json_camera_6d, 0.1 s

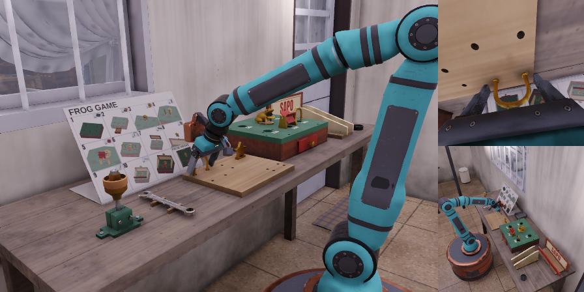R -60 67 1231, -33 77 54, -65 22 -72, 92. Base. Camera 1224, -3 -96 -28
{"arm": {"position": [-0.060, 0.067, 1.231], "rotation": [0.680, 0.594, -0.429, -0.652, 0.223, -0.725], "gripper": 0.092}, "base": [0.000, 0.000, 0.000]}

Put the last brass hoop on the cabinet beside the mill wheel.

{"arm": {"position": [-0.060, 0.067, 1.231], "rotation": [0.680, 0.595, -0.429, -0.652, 0.223, -0.724], "gripper": 0.052}, "base": [0.000, 0.000, 0.000]}
